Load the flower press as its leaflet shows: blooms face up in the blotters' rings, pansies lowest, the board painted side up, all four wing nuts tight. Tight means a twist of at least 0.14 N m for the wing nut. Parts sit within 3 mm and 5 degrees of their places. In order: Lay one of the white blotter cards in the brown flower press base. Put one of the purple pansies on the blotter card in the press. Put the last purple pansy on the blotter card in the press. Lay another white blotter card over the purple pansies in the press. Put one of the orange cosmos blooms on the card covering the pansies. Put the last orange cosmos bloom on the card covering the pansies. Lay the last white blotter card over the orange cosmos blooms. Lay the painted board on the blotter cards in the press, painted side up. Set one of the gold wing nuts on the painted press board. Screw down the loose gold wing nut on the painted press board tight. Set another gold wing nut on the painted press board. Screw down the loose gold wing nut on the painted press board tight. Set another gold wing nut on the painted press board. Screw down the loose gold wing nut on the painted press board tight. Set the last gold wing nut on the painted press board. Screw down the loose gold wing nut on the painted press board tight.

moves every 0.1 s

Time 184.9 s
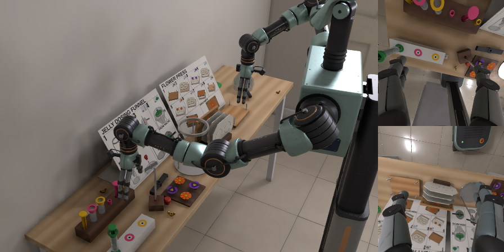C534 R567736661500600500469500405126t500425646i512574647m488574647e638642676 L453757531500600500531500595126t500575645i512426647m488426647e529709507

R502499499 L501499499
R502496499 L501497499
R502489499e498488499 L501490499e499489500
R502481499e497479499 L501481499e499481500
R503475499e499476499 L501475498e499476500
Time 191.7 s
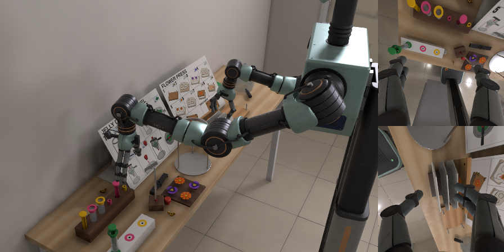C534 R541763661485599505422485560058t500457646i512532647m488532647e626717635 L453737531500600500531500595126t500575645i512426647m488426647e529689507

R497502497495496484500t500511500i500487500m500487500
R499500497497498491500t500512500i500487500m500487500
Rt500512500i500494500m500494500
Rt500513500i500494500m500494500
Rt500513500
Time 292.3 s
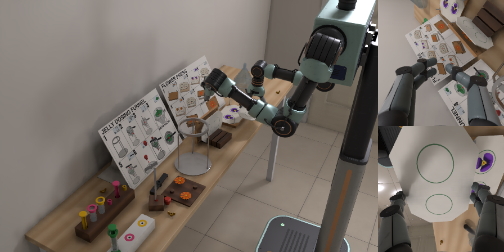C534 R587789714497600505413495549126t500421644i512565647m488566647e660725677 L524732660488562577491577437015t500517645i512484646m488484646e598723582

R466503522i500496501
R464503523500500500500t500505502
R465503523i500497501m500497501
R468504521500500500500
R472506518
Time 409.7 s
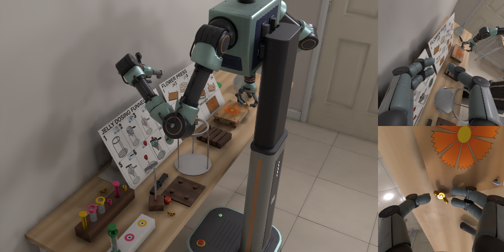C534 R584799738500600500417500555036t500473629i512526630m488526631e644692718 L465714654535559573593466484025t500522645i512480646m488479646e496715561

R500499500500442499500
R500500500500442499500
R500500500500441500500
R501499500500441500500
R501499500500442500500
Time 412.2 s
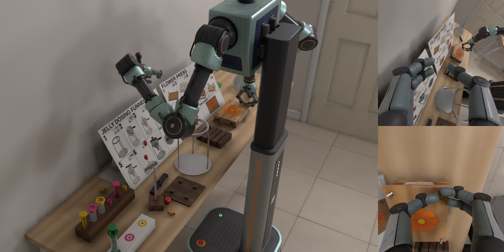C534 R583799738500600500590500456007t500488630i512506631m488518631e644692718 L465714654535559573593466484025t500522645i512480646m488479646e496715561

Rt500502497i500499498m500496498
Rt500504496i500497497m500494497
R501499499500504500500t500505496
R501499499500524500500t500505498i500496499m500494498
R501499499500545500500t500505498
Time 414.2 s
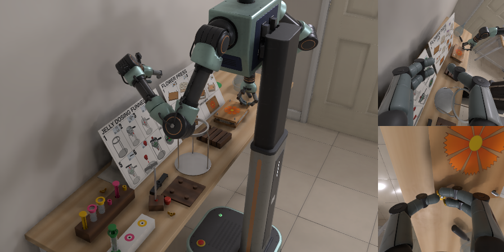C534 R584799738500600500418501557004t500489629i512505629m488515631e644692717 L465714654535559573593466484025t500522645i512480646m488479646e496715561

R501500501500558500500
R501500501501558500500
R501500500501557500500
R502500500500559500500 L501499500
R502500500500559500500t500507496i500492494
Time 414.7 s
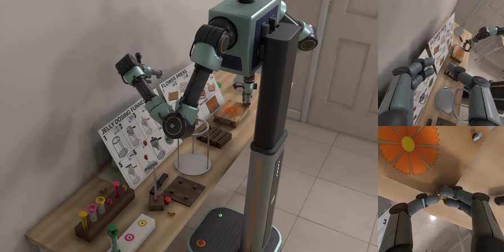C534 R583799738500600500509500600004t500489629i512505630m488515631e644692718 L465714654535559573593466484025t500522645i512480646m488479646e496715561

R502500500500557500500
R502500499500558500500
R502500499500558500500
R502500499500559499500
R502500499500559499500
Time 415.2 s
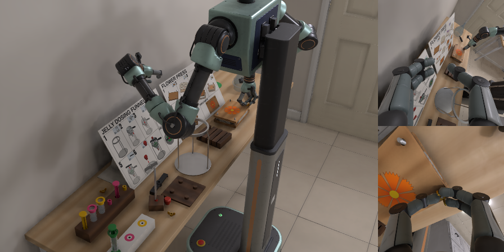C534 R583799738499600500586501552004t500489629i512505629m488515631e644692718 L465714654535559573593466484025t500522645i512480646m488479646e496715561

R501500499500555500500t500506498i500494496m500495498
R501500498501534500500t500502499i500498499m500498499
R501500498500514500500t500499500i500501500m500501500
Rt500498500i500502500m500502500
Rt500496500i500504500m500503500
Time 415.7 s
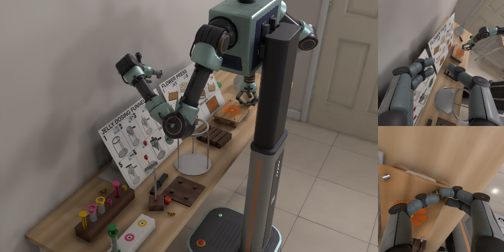C534 R584799738500600500600500490006t500488629i512505629m488516631e644692718 L465714654535559573593466484025t500522645i512480646m488479646e496715561

Ri500504500m500503500
Rt500497500
Ri500505500m500500499
Ri500506501m500497500
Rm500496500
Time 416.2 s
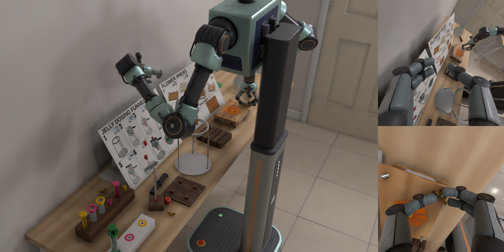C534 R584799738500600500600500491014t500484629i512512630m488518631e644692717 L465714654535559573593466484025t500522645i512480646m488479646e496715561

Rt500500501
hold
hold
Rt500494500i500507500m500505499
hold
Rm500506499
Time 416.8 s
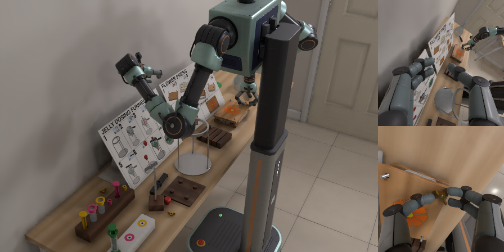C534 R584799738500600500600500491023t500479630i512520630m488520630e644692718 L465714654535559573593466484025t500522645i512480646m488479646e496715561

Rm500502500
hold
hold
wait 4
R501499500500477500500t500495500i500505500m500505500
R501499500500455500500
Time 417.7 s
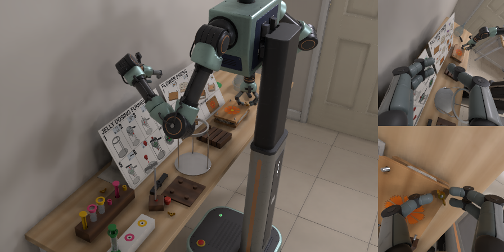C534 R584799738500600500599500513030t500476629i512523630m488523630e644692718 L465714654535559573593466484025t500522645i512480646m488479646e496715561

R501500499501446500500
R501500499500444500500
R501499499500444500500
R501499500500443500500
R501499499500444500500
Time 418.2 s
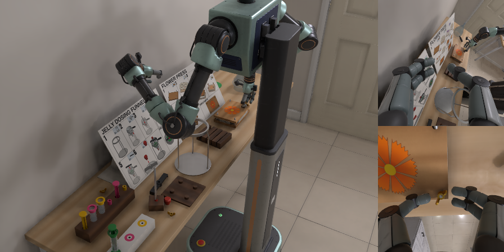C534 R584799738500600500550500587036t500473629i512526630m488526630e644692717 L465714654535559573593466484025t500522645i512480646m488479646e496715561

R501499499500445500500
R501499499500444500500
R501500500500445500500
R501500500500445500500
R500500500500443500500t500505500i500496500m500496500
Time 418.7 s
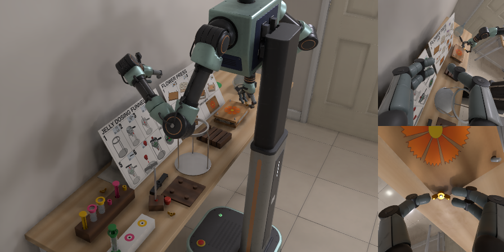C534 R584799738500600500444500583036t500473629i512526630m488526630e644692717 L465714654535559573593466484025t500522645i512480646m488479646e496715561

R500499499500443500500i500495500m500495500
R501499500500445500500
R501499500500445500500t500501499i500499499m500499499
R501500500500443500500t500501500i500499500m500499500
R501500500500443500500t500500499i500498500m500498500
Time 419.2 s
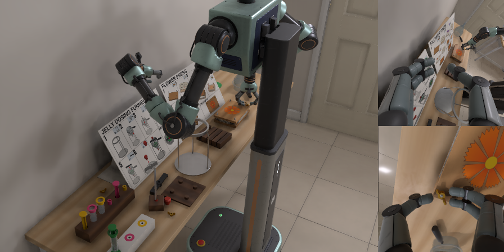C534 R584799738500600500400500506027t500478629i512522630m488522630e644692718 L465714654535559573593466484025t500522645i512480646m488479646e496715561

R500499500500445500500t500503498i500495499m500496499
R500499500500444500500t500504501i500496501m500496501
R500499500500447500500i500496501m500496501
R500499500500467500500t500503501i500496501m500496501
R500499499t500503500i500495500m500495500
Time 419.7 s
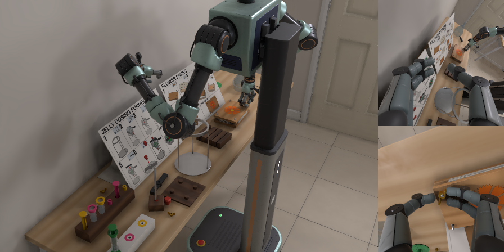C534 R584799739500600500434500425017t500482630i512516631m488516631e644692718 L465714654535559573593466484025t500522645i512480646m488479646e496715561

Rt500503500i500498500m500495500
Rt500503500i500500499m500495500
Rt500504500m500495500
Rt500504500m500495500
Rt500504500m500495500
